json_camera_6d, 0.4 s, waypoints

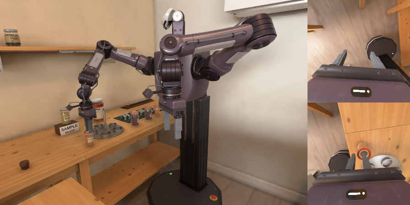R -357 149 1045, 3 97 25, -73 -15 67, 20. L 64 98 658, 4 97 25, -37 -22 90, 73. Base. Camera 494, -3 -97 -25
{"right": {"position": [-0.357, 0.149, 1.045], "rotation": [-0.687, 0.204, -0.698, -0.726, -0.151, 0.671], "gripper": 0.020}, "left": {"position": [0.064, 0.098, 0.658], "rotation": [-0.929, 0.129, -0.346, -0.367, -0.220, 0.904], "gripper": 0.073}, "base": [0.000, 0.000, 0.000]}

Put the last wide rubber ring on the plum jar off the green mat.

{"right": {"position": [-0.320, 0.056, 1.148], "rotation": [-0.824, 0.163, -0.542, -0.565, -0.191, 0.803], "gripper": 0.020}, "left": {"position": [0.065, 0.097, 0.659], "rotation": [-0.929, 0.127, -0.347, -0.367, -0.218, 0.904], "gripper": 0.073}, "base": [0.000, 0.000, 0.000]}
